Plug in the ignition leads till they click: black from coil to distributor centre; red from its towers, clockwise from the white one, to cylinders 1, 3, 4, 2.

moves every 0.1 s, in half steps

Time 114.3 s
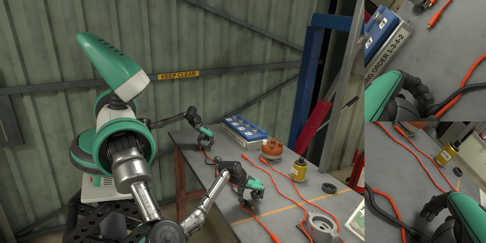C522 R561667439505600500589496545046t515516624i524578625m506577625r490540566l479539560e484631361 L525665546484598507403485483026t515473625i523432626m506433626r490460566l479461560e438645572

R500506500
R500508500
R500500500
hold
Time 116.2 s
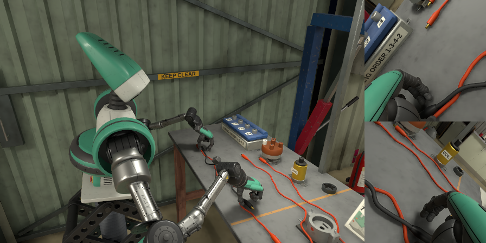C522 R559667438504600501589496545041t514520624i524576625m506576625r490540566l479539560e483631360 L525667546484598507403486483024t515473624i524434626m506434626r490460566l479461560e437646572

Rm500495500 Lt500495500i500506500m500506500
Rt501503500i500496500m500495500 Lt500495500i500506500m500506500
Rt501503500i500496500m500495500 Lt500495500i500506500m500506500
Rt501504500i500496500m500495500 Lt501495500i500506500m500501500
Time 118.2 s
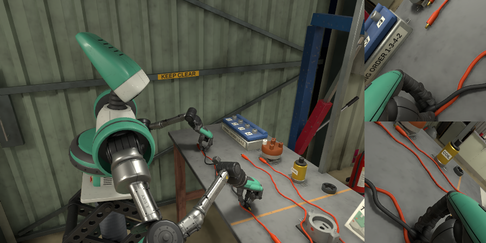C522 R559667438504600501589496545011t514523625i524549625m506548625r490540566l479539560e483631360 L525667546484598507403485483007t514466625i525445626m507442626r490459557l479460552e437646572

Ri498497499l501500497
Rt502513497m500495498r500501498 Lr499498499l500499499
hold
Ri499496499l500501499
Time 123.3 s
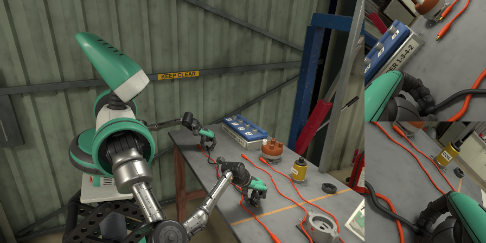C522 R564668441505600501589495545013t515530625i524558626m507558626r491540566l478539560e486634364 L532667547506599511402508483015t514470625i524439625m506441626r490460566l478461559e431648572

Rt500506498i499498499m499497498 Lt501499500i500505500m500500499
Rt501516495i498495497m499493496r500500498l501500498 Li500505500m500500499
Rt502525491i497491495m499489494r500500497 Li500505500
Rt503525490i498489495l501500497 Li499505500
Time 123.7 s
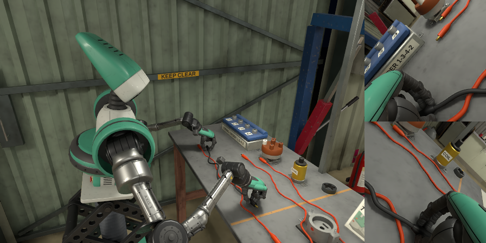C522 R564668441505600501589495545010t515532624i523557625m506557625r491540564l479539558e486634364 L532667547506599511402508483012t514470625i524445626m506440625r490460566l478461559e431648572

Rm499489495r500500497 Lt501493498i499502499m500502499
Rt502524491i498488496r499500497l501500497 Lt502484495i498505497m500507497r500500498l501500498
Lt503475491i498509495m499510495r500500497
Rr500500497l500500498 Lt503475491i497511495m499511495r500500497l501500497
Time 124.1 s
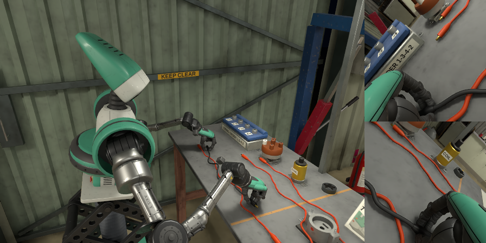C522 R564669441505600501589495545010t515532624i524557625m506557625r490540561l479539555e486634364 L532668547506599511402508483009t514468624i524446625m506442625r490460564l479461558e431648572

Ri497488495l500500498 Lr500500497
Lr500500497l501500498
Rr500501498l500501498 Lr500500497l501499498
Lr500500497l500500498
Ll500500498
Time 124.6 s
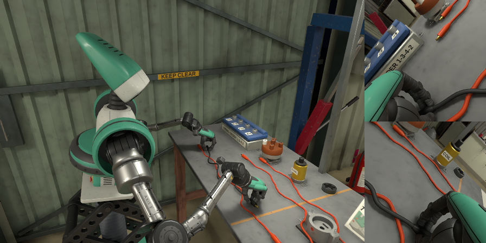C522 R564669441505600501589495545010t515532624i523557625m505557625r490541558l479540552e486634364 L532668547506599511402508483009t514467624i523446625m506442625r490460560l479460554e431648572

Rr499501499l500501499 Lr500499497l500500498
hold
hold
R503502499r500501499l500501499 Lr500499499l500499499
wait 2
Lr499499499l500499499
hold
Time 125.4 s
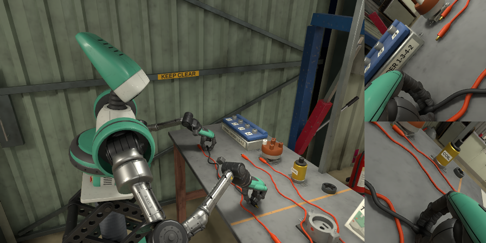C522 R564669441505600501589495545010t515532624i523557625m505557625r490542556l478542551e486634364 L532668547506599511402508483009t514467624i523446625m506442625r490458557l478459551e431648572

R503498499507500505500 L501500503492500499500
R503488497518500510500 L500492504477500497500
R502478496530500515500 L500480504466500494500
R499472497540500519500 L499472502457500493500t502484495i499507497m500507497r500499499
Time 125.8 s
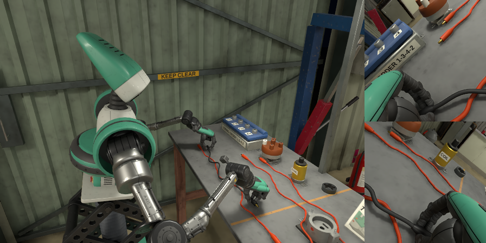C522 R564666441498599513590496544010t515532624i523557625m505557625r490542556l478542551e485633363 L532666547508600497402507482009t514467624i523446625m506442625r490458556l478458551e429648573

R498468499544500523500 L500466500452500490500
R499466502546500524500 L502464496448500490500r500499500
R498462506548500525500 L503462493445500491500
R495456511550500526500 L503458488445500491500
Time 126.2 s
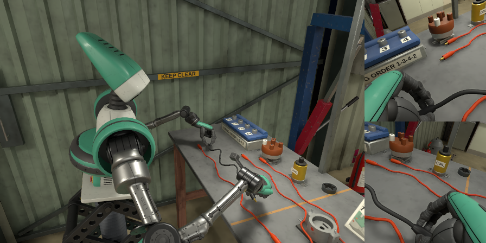C522 R563659442482587545590496543010t515532624i523557625m505557625r490542556l478542551e482634362 L532658545514591461402506480009t514468624i523445625m506441625r490457556l478458551e424649572

R502450512543502521500 L509448489454496491500
R511444509528508510500 L520442489470492494500
R529444513521516502500 L543440490480486496500
R549448517524524500500 L569444486476478494500
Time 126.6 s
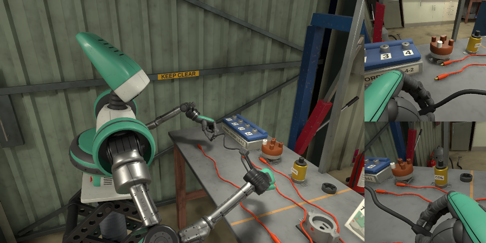C522 R566647446479572566593494536010t515532624i523557625m505557625r490542556l478542551e483637364 L537646542521577440404505473009t514468624i523445625m506441625r490457556l478458551e429650570

R567454522529532499500 L590448482471472492500
R578454527533538499500t501523492r500501500 L601452478468470488500t502482494m499508496
R586454533538542499500 L607454474467468486500t502480494i499509497m499509496
R592456535540544498500 L610456473467466481500t502478492i498510496m499511495
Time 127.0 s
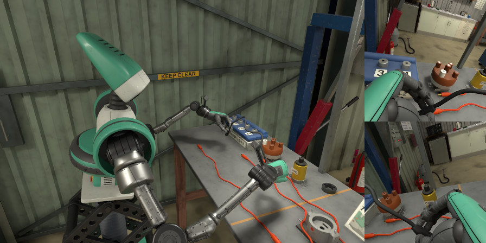C522 R583636452499554584599488509010t514532624i523556625m505557625r490543556l478542551e488642372 L559635537540560430412503453009t514467624i523445625m506441625r490457556l478458551e445652561

R594460539540544498500 L611460474469466480500t502477492i498511496
R595462541540544498500 L612464472469466480500t504476491i497512496e568492438
R595466541540546498500 L614468469470466478500e562478457
R594472545540544498500 L614474469472466475500e561470465
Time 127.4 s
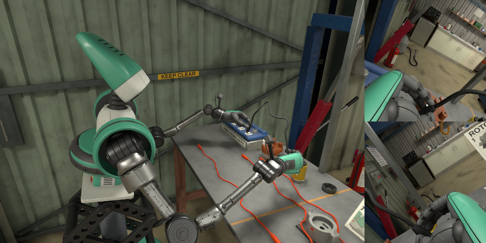C522 R604627460527528592596490475010t514532624i523556625m505557625r490543556l478542551e495649390 L583626531563536431426501433009t514467624i523445626m505441625r490457556l478458551e459649549

R587486546538542499500 L607486468476466474500e558470457
R575504548533538499500 L595502467480470476500e554474441
R558520547527532498500e504506626 L575518467485478480500e544482429
R540532543518522499500e501498594 L555532469488484486500e531488433
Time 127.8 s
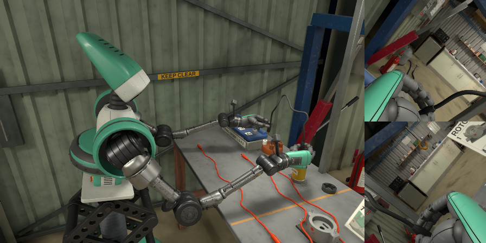C522 R621626470551505586586498449010t514532624i523556625m505557625r490543556l478542551e499653418 L604625525580514441440500420009t514467624i523445626m505442625r490457556l478458551e470643539

R521530531511514500500e496496564 L532530477494490493500e518494453
R509514515e497498533
L501502498t503478492i499511495
Lt503482494i499509496m501509497
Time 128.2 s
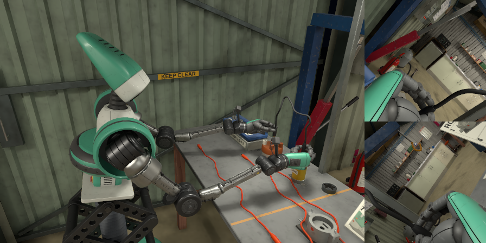C522 R624630474556501583583501444010t514532624i523556625m505557625r490543556l478542551e498652426 L609628522582510444444500417008t514467624i523446626m505442625r490457556l478458551e473642533

hold
hold
Lm499509496
R498498499
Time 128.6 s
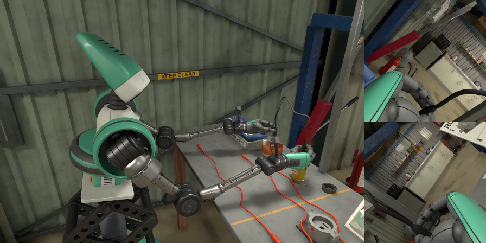C522 R624630474556501583583501444010t514532624i523556625m505557625r490543556l478542551e498652426 L609628522582510444444500417009t515467624i524446625m507441626r490457556l478458551e473642533

hold
hold
R498500499
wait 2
R499504497 L496504500
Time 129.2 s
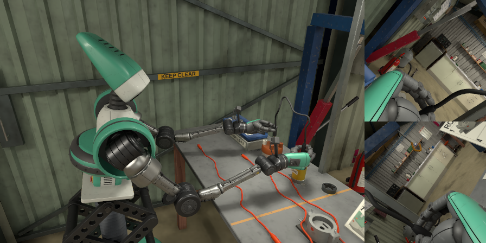C522 R624630474556501583583501444010t514532624i523556625m505557625r490543556l478542551e498652426 L609628522582510444444500417009t515467624i524445625m506441626r490457556l478458551e473642533

R497508497 L491510501e492508508
R497510497 L493512501e493506512
R498508499 L496510500e496502509
R500508500 L497508501e498502504
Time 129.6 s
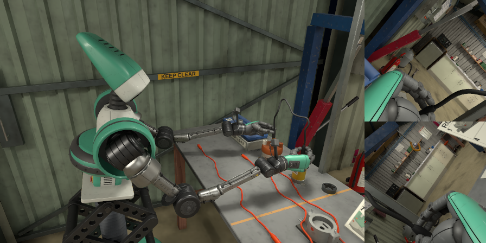C522 R624632473556501583583501444010t514532624i523556625m505557625r490543556l478542551e497653425 L607631522582510444444500417009t515467624i524445625m506441626r490457556l478458551e472644534

R500508500 L500508500e498502499
R498508499 L500508500e499500502
R499508502 L500508500e498500504
R499506502 Le498500504
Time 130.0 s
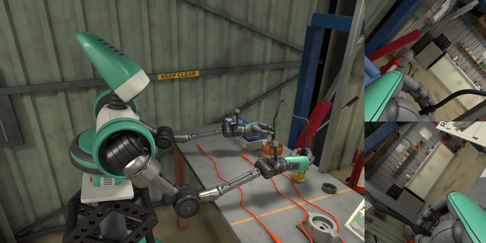C522 R624634473556501583583500444010t514532624i523557625m505557625r490543556l478542551e497653425 L607632522582510444444500417009t515467624i524445625m506441626r490457556l478458551e471644535

hold
Lt502479493i498511496m499510495
Lt502477492i497512496m499511495
L500504500t502475491i497513495m499512494
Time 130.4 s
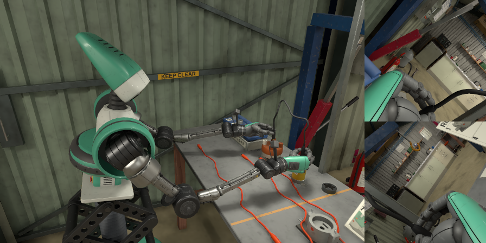C522 R624634473556501583583500444010t514532624i523557625m505557625r490543556l478542551e497653425 L607632522582510444444500417009t515467624i524446626m506441626r490457556l478458551e471644535

Lt503475490m499513494
hold
R502508501 Lt503474490
R502512501
hold
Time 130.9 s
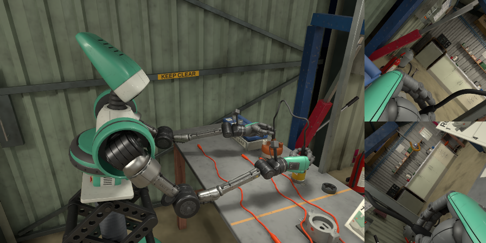C522 R624634473556501583583500444010t515532624i523557625m505557625r490543556l478542551e497653425 L607632522582510444444500417008t515467624i525446626m506441626r490457556l478458551e471644535

Rt502523491i498487494
hold
hold
R502512501t502532486i496483492m500484492 L504506502t504466484i495517492m499518491
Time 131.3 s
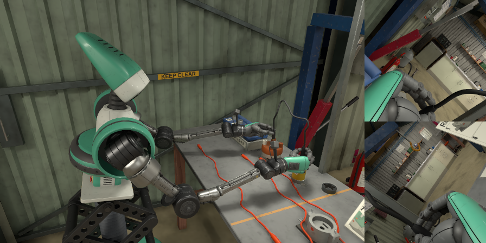C522 R624634473556501583583500444010t515533624i525557625m506557625r490543556l478542551e497653425 L607632522582510444444500417008t515467624i525446626m506441626r490457556l478458551e471644535

R501516503t503534484i495481491m499483491 L503512503t504464482i494519491m499519490
R501522503 L503518503t505463482
R502528501 L503520503i492517492
R501538503m504482490 L505526504
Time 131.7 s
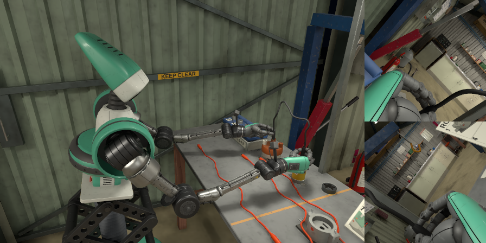C522 R624634473556499583583499444009t515533624i523557625m500557625r490543556l478542551e497653425 L607634522582509444444500417008t517467624i526446626m510443625r490457556l478458551e471644534

R502546505t504534483i497482492m505484491 L507532503t503462482i493520491e500502500
R504550506 L508538501e499502502
R507552505 L506540501e497504501
L506536501e496504498
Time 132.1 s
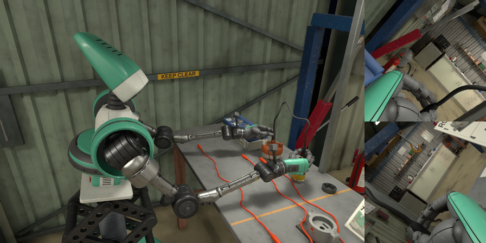C522 R623635473556498583583499444009t521534623i524559626m510558625r490543556l478542551e497653424 L607636523582508444444501417007t520465624i528444627m510441626r490457556l478458551e472643535

Lt500463482m495520490e496506498
R506546507
Rt499532485i496480492
hold
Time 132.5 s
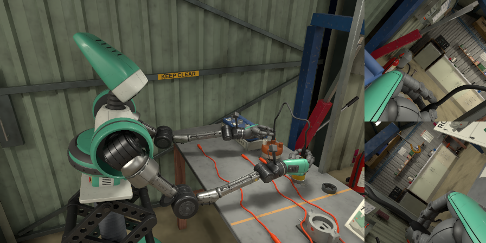C522 R623636472556498583583498444009t522535623i524559626m510559626r490543556l478542551e497653424 L607635523582508444444501417007t520465625i528444627m503442626r490457556l478458551e472643535

hold
hold
hold
R507550509
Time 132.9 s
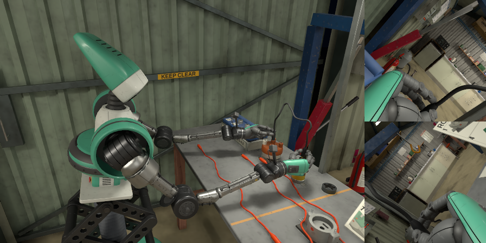C522 R623636472556498583583498444009t523536623i524560626m511559626r490543556l478542551e497653424 L607635523583508444444502417007t520465625i528444627m503442626r490457556l478458551e472643535

R508554512
hold
R504552515
R503552512
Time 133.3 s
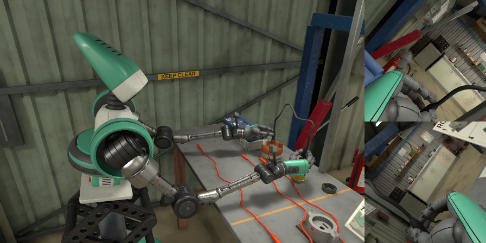C522 R624636472557497582582498443008t525537623i524561627m511559626r490543556l478542551e497653424 L607635523583508444444502417007t520465625i528444627m503442626r490457556l478458551e472643534

R502552510
R505552509
R509552510
R510550513
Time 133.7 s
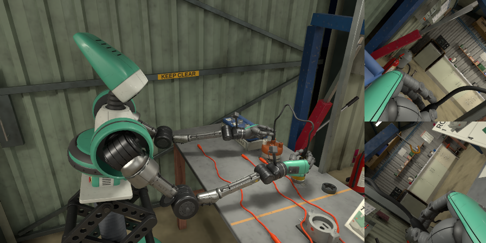C522 R624636472557497582582498443008t525538623i524562627m511559626r490543556l478542551e498653424 L607635523583508444444502417007t520465625i528444627m503442626r490457556l478458551e472643534

R508550517
R505538513
R500538511
hold
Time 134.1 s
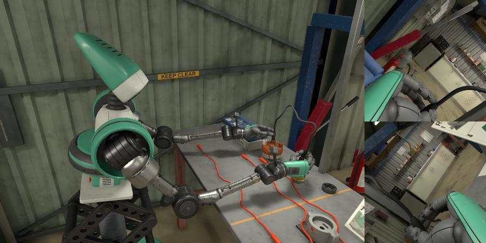C522 R624638472557498582582499443008t526538623i523562627m510559626r490543556l478542551e498653424 L608635523583508444444502417007t520465625i528444627m503442626r490457556l478458551e472644535

hold
hold
hold
hold
R502530512
